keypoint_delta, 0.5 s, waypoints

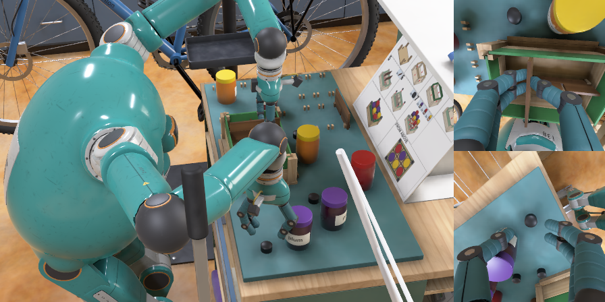R 50 975 977, 0 100 0, -92 0 38, 45, tips 0 -31 145, 12 31 146, -12 31 147. L 65 947 1330, -3 99 10, 14 10 -99, 0, tips 0 8 145, 12 -8 146, -12 -8 147. Base. Camera 1935, -2 62 79, 100 4 0

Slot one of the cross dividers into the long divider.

R500500500504500498496500502t500499500i500500500m500500500 L500517500t500473483i500521489m500523488 B500500500
